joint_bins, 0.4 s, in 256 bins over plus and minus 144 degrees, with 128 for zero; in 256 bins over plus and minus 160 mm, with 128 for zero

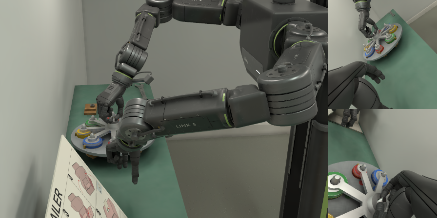R joints 96 25 -113 100 59 -42 56, 540 2 878, 0 0 -100, 81 59 0, 2, tips 14 26 91, 16 46 92, 5 36 62, -8 34 56, -18 33 50. L joints 91 66 -107 93 122 -49 -59, 507 282 877, 0 0 -100, -34 94 0, 62, tips 13 -2 105, 20 -77 106, 5 -77 105, -9 -34 55, -18 -33 50. Torso joints 685. Base. Camera 539 1175 1419, -12 -91 -39, -99 13 1

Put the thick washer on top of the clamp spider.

129 128 129 129 130 127 127 36 128 121 129 127 138 128 128 128 128 128 128 128 128 128 128 128 128 128 128 128 128 128 198 128 128 128 128 128 128 128 128 128 128 128 128 128 128 128 128 128 128 128
